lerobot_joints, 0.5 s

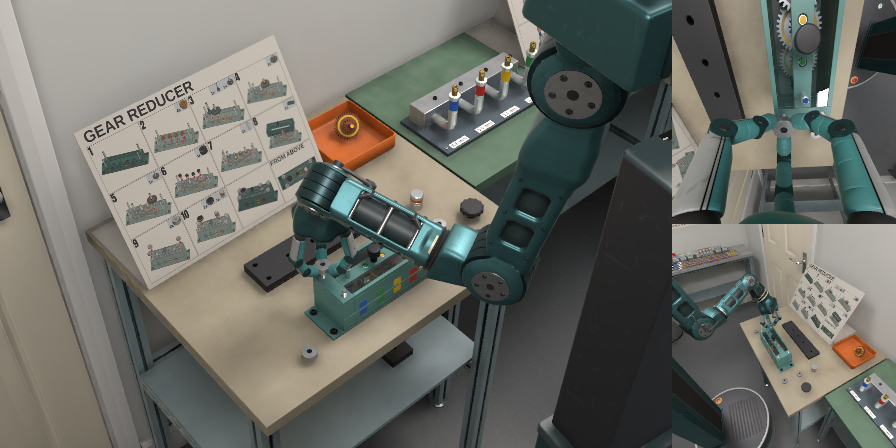R joints -34 4 103 -34 -85 -123, 406 148 109, 0 0 -100, -90 44 0, 19, tips 0 -18 151, 16 9 150, -15 9 150. Torso joints 824. Base. Camera -499 666 1243, 61 -36 -71, -52 -85 -1
{"j1.pos": -34.2, "j2.pos": 3.6, "j3.pos": 102.8, "j4.pos": -34.0, "j5.pos": -84.6, "j6.pos": -123.3, "grip.pos": 13, "thumb_x.pos": 0.0, "thumb_y.pos": -18.0, "thumb_z.pos": 150.6, "index_x.pos": 15.6, "index_y.pos": 9.0, "index_z.pos": 150.4, "middle_x.pos": -15.2, "middle_y.pos": 8.8, "middle_z.pos": 150.2, "t1.pos": 823.9, "forward.pos": 0.0, "left.pos": 0.0, "turn_left.pos": 0.0}

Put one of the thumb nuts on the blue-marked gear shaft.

{"j1.pos": -35.6, "j2.pos": 6.8, "j3.pos": 96.4, "j4.pos": -39.1, "j5.pos": -92.7, "j6.pos": -107.3, "grip.pos": 3, "thumb_x.pos": 0.0, "thumb_y.pos": -0.6, "thumb_z.pos": 141.4, "index_x.pos": -6.5, "index_y.pos": -3.9, "index_z.pos": 136.1, "middle_x.pos": 6.7, "middle_y.pos": -4.1, "middle_z.pos": 136.1, "t1.pos": 823.9, "forward.pos": 0.0, "left.pos": 0.0, "turn_left.pos": 0.0}
